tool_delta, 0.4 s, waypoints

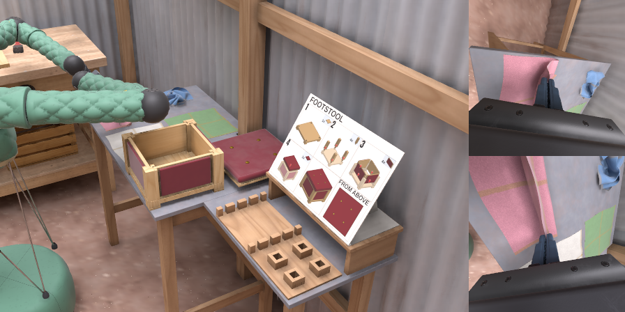R -504 1045 2006, 48 83 26, 73 -55 40, 2. L -585 1044 2174, 48 84 27, 73 -55 40, 2. Base. Camera 1103, 0 53 85, 100 -1 0

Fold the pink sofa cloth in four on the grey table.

R501469519498500500498 L501469519497500500499 B500500500
